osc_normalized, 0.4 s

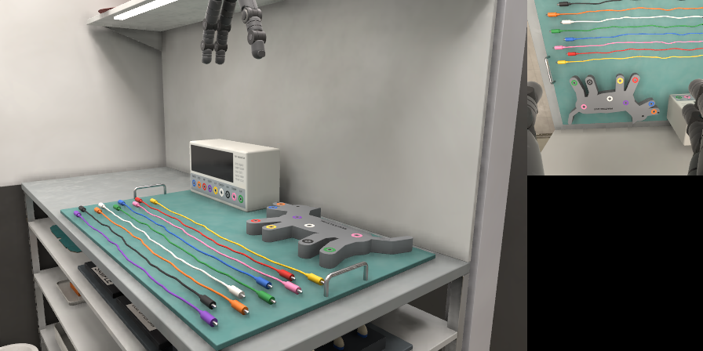R 650 2 1306, 0 0 -100, 0 100 0, 152, tips 0 -92 177, 15 90 178, -15 90 178. Base. Camera 257 -747 1230, 52 84 -19, 85 -52 0

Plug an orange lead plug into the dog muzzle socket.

[0.006, -0.011, -0.005, 0.003, 0.003, 0.000, -1.00, 0.000, 0.000, 0.000, 0.000, 0.000, 0.000, 0.000, 0.000, 0.000, -0.019, 0.035, -0.025]
